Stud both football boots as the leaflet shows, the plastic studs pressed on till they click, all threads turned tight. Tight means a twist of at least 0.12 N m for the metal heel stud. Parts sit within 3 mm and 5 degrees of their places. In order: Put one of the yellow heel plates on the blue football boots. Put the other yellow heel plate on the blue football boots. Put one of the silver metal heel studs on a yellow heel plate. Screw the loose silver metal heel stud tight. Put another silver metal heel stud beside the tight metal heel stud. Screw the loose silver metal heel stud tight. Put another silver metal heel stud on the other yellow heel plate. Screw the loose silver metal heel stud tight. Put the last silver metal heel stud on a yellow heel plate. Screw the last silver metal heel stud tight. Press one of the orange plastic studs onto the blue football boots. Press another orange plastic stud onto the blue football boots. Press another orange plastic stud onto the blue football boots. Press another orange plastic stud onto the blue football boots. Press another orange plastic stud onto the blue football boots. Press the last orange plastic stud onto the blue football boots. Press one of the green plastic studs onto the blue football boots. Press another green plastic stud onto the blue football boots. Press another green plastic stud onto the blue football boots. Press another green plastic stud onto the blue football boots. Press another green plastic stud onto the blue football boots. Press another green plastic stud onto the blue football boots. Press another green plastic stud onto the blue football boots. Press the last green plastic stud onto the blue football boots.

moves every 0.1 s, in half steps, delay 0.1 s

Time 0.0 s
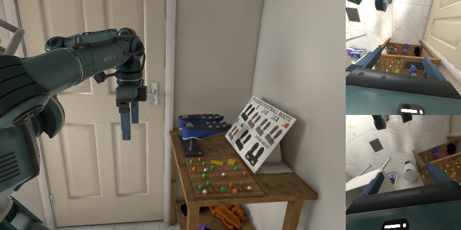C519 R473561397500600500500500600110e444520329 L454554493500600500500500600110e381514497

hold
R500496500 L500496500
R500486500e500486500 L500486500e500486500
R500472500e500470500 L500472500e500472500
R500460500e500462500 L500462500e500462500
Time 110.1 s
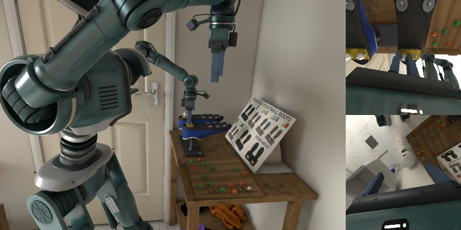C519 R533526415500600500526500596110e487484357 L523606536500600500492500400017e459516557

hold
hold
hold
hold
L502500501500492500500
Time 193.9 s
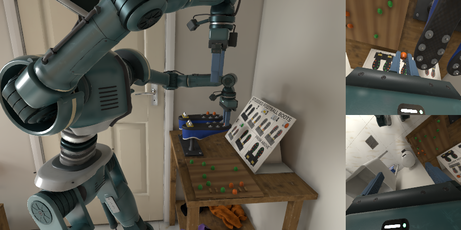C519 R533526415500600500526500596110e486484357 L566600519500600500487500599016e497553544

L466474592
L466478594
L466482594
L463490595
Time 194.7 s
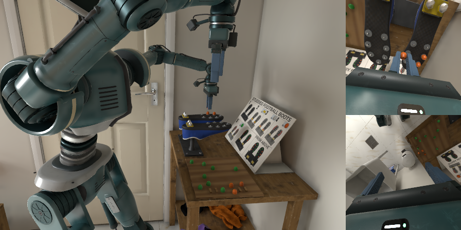C519 R533526415500600500526499596110e486484357 L549593560500600499487501599016e477521555

L470520579
L477524558502500501500
L485524535
L494516515
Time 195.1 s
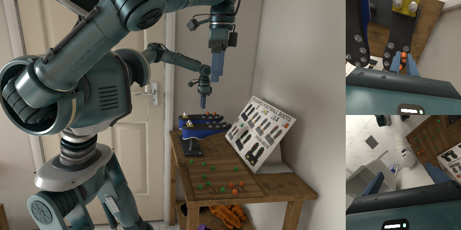C519 R533526415500600500526500596110e486484357 L543598575500600500487500599016e475518555

L499504504
L500500500
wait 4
L501500498
hold
hold
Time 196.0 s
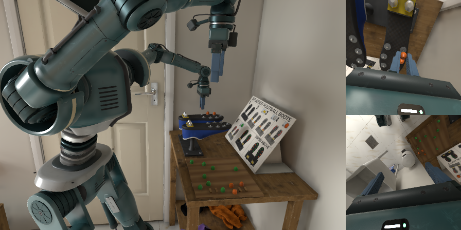C519 R533526415500600500526500596110e486484357 L543599577500600500487500599016e475519555

hold
L500512500
L500524500
L500528500
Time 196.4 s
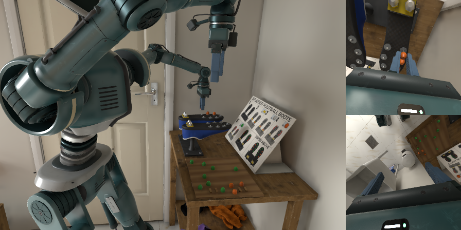C519 R533526415500600500526500596110e486484357 L543600576500600500487500599016e475519555

L500524500
L500520500
L502516501
L502516501
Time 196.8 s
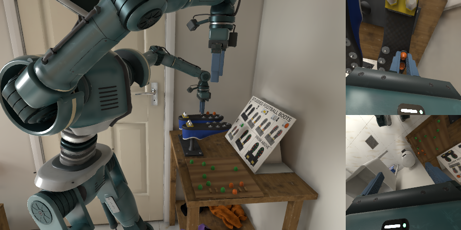C519 R533526415500600500526500596110e486484357 L543606576500600500487500599016e477522555

L500520500
L498526499
L498538499
L500540500
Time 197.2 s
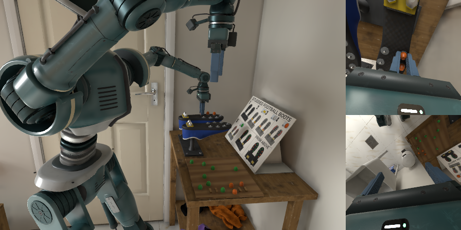C519 R532526414501600501526499596110e486484357 L543607576501600501486500599016e477523555

hold
hold
hold
L498514499
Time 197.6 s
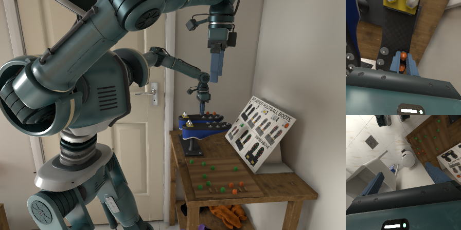C519 R532526414501600501526499596110e487484357 L543608576501600500486500599016e477524555

L498496499
L498492499
hold
hold
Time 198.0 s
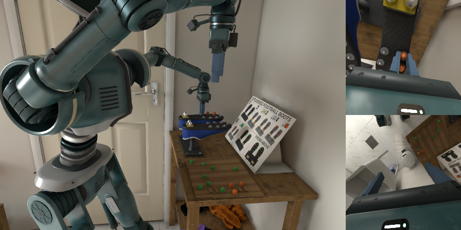C519 R533526415500600500526500596110e487485357 L543608576500600500487500599016e477523555

hold
L498492499500500500512
hold
hold
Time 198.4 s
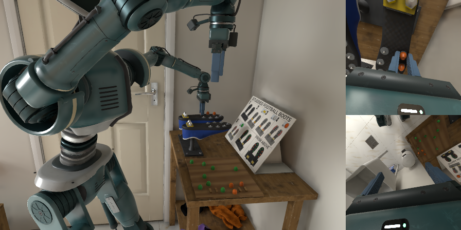C519 R533526415500600500526500596110e486484357 L543607577500600500487500599025e477522555

L501502498
L502500499
L501480498
L500462492
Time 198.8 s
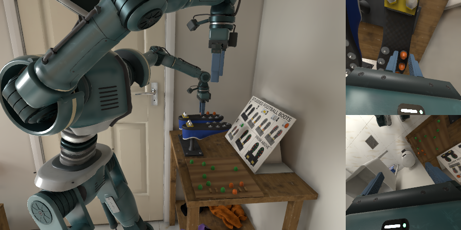C519 R533526415500600500526500596110e486484357 L543606576500600500487500599028e477522555

L506460460
L510468424
L515478402
L515488394
